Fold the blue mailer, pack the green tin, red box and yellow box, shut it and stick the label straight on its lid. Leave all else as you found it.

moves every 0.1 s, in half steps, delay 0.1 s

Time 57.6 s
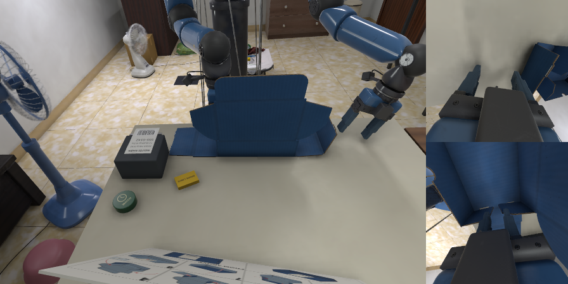C540 R494611401501600499489499401030e466554477 L591622394466594503406466508071e580549463

L497500497
hold
L497498497
hold
L498498499
hold
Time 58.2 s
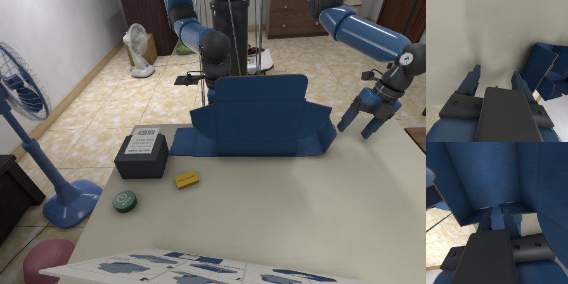C540 R494611401501600499489499401030e466554477 L591621394466594503406466508071e580549464

hold
L497502497
L483504499
L456506499
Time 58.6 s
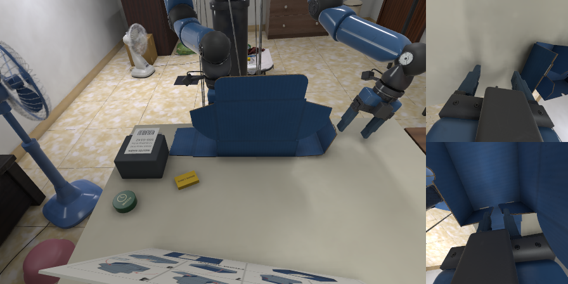C540 R494611401501600499489499401030e466554477 L590621394466594503406466508071e579549464

L436510501
L433510501502500504500
L442506501501500511500
L453498500502500520500
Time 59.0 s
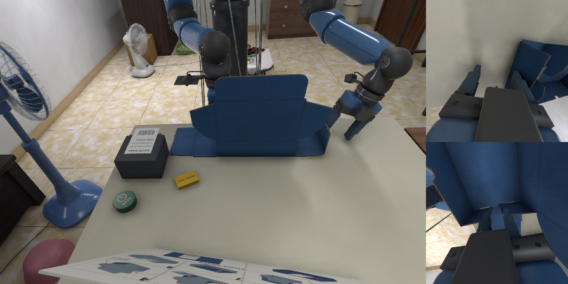C540 R494611401501600499489499401030e466554477 L576623395462593503408462507070e574552467

L460494500502500528500
L464490499503500531500
L462486499503500531500
L457484501503500531500
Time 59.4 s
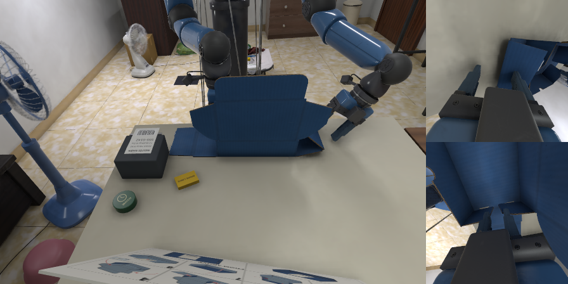C540 R494611401501600499489499401030e466554477 L568620396443582505418443507070e576550465

L463488500502500525500
L480494499
L494500498500500503500
L498502499
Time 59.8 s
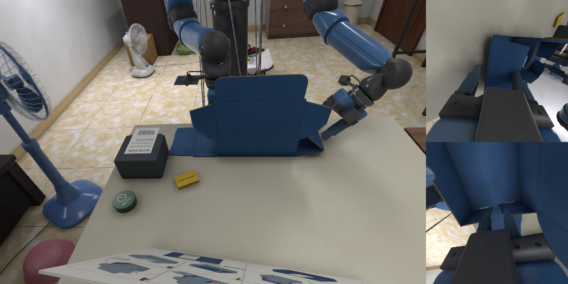C540 R494611401501600499489499401030e466554477 L563618396434575505426433506070e577550464

hold
hold
hold
L498504499
hold
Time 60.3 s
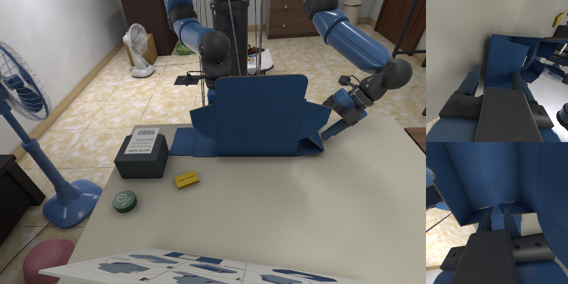C540 R494611401501600499489499401030e466554477 L564618396434575505426433506070e577550464

hold
hold
L494476498501500490500
L493450499498500480485
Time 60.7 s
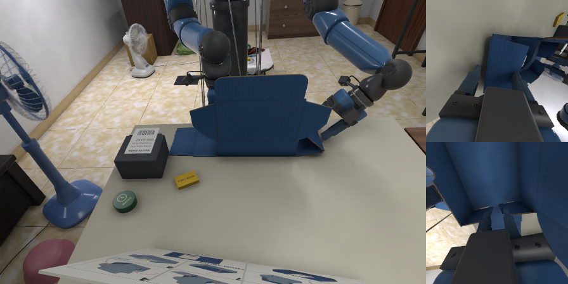C540 R494611401501600499489499401030e466554477 L564618396434575505425434506070e576551466

L498442499499500473500
L508446496499500470460
L521470494497502469500
L531502495499502470460
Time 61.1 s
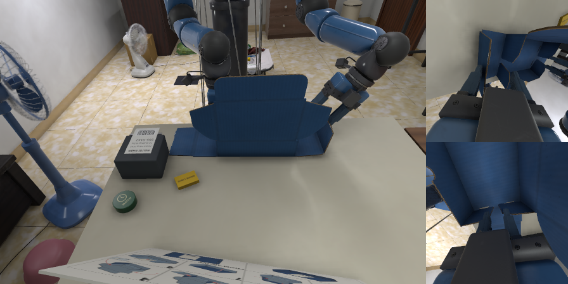C540 R494611401501600499489499401030e466554477 L565606396452587504413451507050e571554471

L534528494499500473474
L528542495499500476500
L511544496500500484500
L500538497499500492500
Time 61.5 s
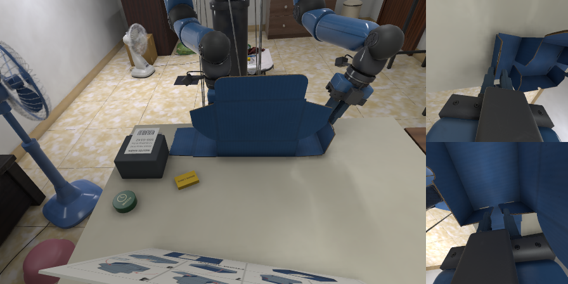C540 R494611401501600499489499401030e466554477 L571612396469595503405469508016e570554471

L497522497
hold
hold
L500502497
hold
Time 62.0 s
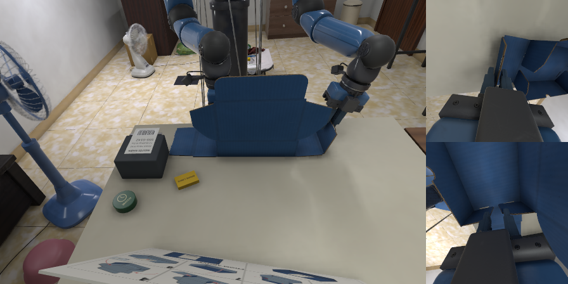C540 R494611401501600499489499401030e466554477 L571616396471596503405471508016e570554471

L500502497500500500484
hold
hold
hold
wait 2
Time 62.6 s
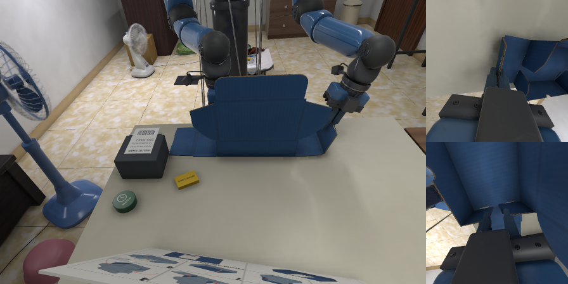C540 R494611401501600499489499401030e466554477 L571616396471596502405471508007e570554471

L494494498501500493500
L488482498498500480500
L481474497497500469500
L476472498498500462500
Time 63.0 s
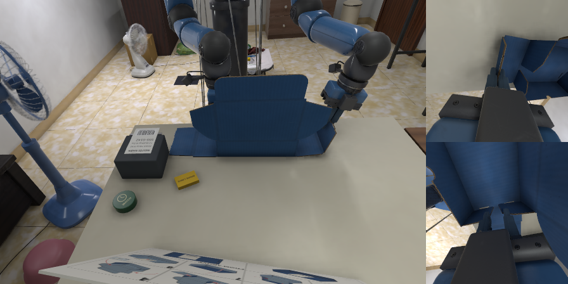C540 R494611401500600499489499401030e466554477 L569613396481598501402481509007e566555474

L470470498497500458500
L466468500497500458500
L463468500498500462500
L462472499497500466500
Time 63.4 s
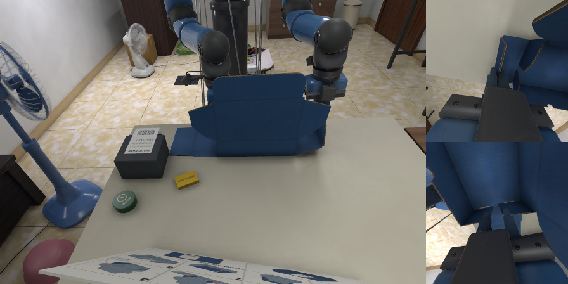C540 R493611401500600499489499401030e466554477 L563606396514599499401514509007e559556476

L460478500498500472500
L460482500499500476500
L462486499498500480500
L464490499499500483500
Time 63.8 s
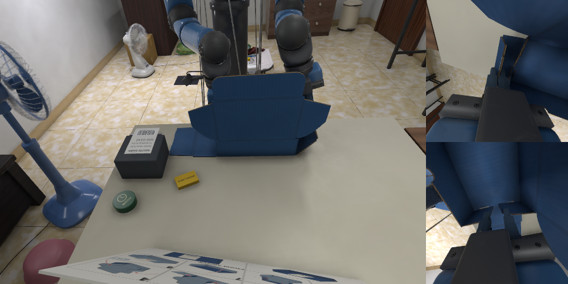C540 R494611401501600499489499401030e466554477 L555601397535594497407535508007e553555475

L472494499500500487500
L480498499501500493500
L487500497500500497513
hold
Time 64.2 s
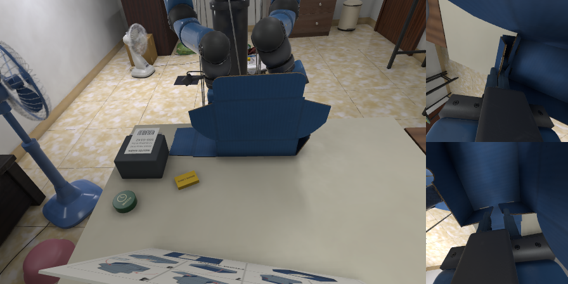C540 R494611401501600499489499401030e466554477 L550600397544590496410544508007e551555474

L497500497
hold
hold
hold
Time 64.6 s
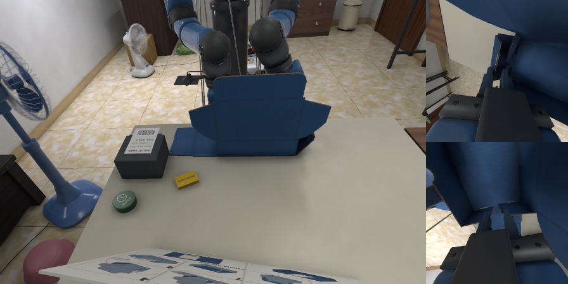C540 R494611401501600499489499401030e466554477 L549599397544590496410544508020e551555474

L503496497502500510540
L511486496502500525540
L525482495503500537537
L539482494505500541500
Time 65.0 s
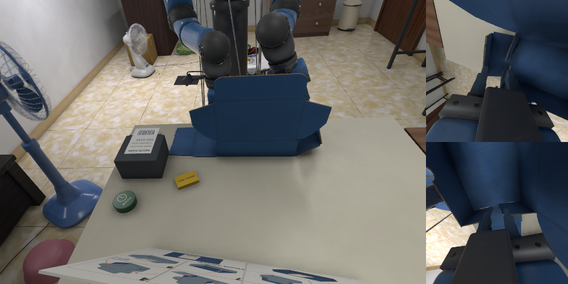C540 R494611401501600499489499401030e466554477 L551597397532595497406532508055e554555474

L551486493503500542500
L557490491503500542500
L562498492505500544500
L562504492504500545500
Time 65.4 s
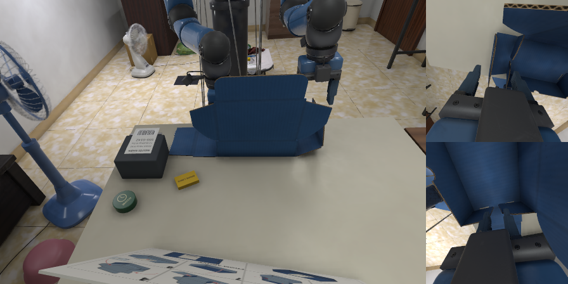C540 R494611401501600499489499401030e466554477 L563594396499600500400499509070e564555473

L559518492504500545500
L556532493505500544500
L545544493503500542500
L528552495502500544500
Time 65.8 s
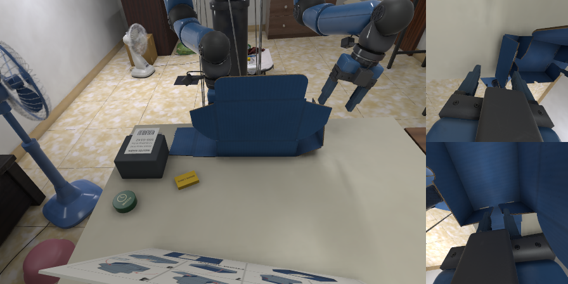C540 R494611401501600499489499401030e466554477 L576599395465594504407465508070e574552468

L508556496502498544500
L493556496505498541500
L488542498504500529500
L493520499500500513500
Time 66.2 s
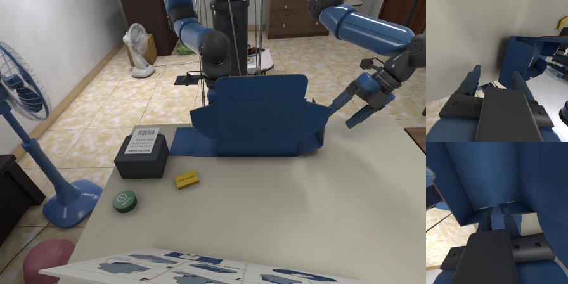C540 R494611401501600499489499401030e466554477 L577611395437577506423436506070e583547461

hold
hold
hold
hold
